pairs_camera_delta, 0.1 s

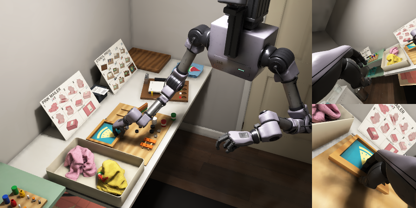R -235 203 2119, -1 81 59, -92 -24 31, 12, tips 14 33 124, 22 60 126, 5 60 125, -12 41 58, -27 38 54. L 303 200 1497, -54 69 48, 84 43 34, 40, tips 15 -19 124, 23 -74 126, 5 -74 125, -11 -40 66, -27 -38 59. Base. Camera 1450, 1 -81 -59

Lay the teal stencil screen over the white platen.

R: position x=-1 y=-24 z=-18 rotation rx=-0.1 ry=+0.0 rz=-0.1 grip=-11 thumb thumb_x=+6 thumb_y=+37 thumb_z=-19 index index_x=-2 index_y=-21 index_z=-9 middle middle_x=+0 middle_y=-18 middle_z=-9 ring ring_x=+0 ring_y=+0 ring_z=-1 little little_x=+0 little_y=+0 little_z=-1 | L: position x=+0 y=+0 z=+0 grip=-1 thumb thumb_x=+0 thumb_y=-1 thumb_z=+0 index index_x=+0 index_y=+1 index_z=+0 middle middle_x=+0 middle_y=+0 middle_z=+0 ring ring_x=+0 ring_y=+0 ring_z=+0 little little_x=+0 little_y=+0 little_z=+0 | base forward=+0 left=+0 turn_left=+0.0
